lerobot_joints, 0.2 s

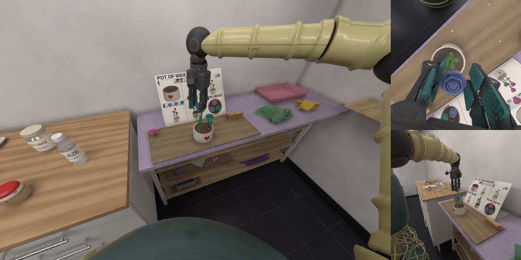R joints 120 16 82 100 119 86 -76, 624 135 223, -1 1 -100, 40 92 0, 38. Torso joints 522. Camera 131 20 527, 72 18 -67, 25 -97 0
{"j1.pos": 119.9, "j2.pos": 16.5, "j3.pos": 81.8, "j4.pos": 99.8, "j5.pos": 118.8, "j6.pos": 86.0, "j7.pos": -76.4, "grip.pos": 34, "t1.pos": 521.5}

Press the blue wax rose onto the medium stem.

{"j1.pos": 119.3, "j2.pos": 17.3, "j3.pos": 81.5, "j4.pos": 101.2, "j5.pos": 118.3, "j6.pos": 86.0, "j7.pos": -78.0, "grip.pos": 22, "t1.pos": 521.6}
